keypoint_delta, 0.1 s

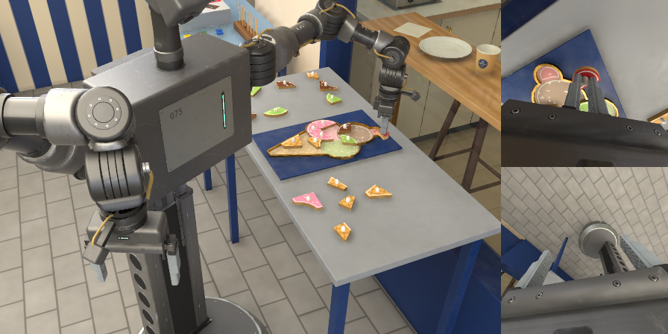R -199 660 585, 0 100 0, -100 0 7, 110. L 429 1018 1534, 0 100 0, -33 0 -94, 13. Base. Camera 1945, -2 61 80, 100 3 0

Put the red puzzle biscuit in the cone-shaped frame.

R500500500 L495504551498501507506500493 B500500500
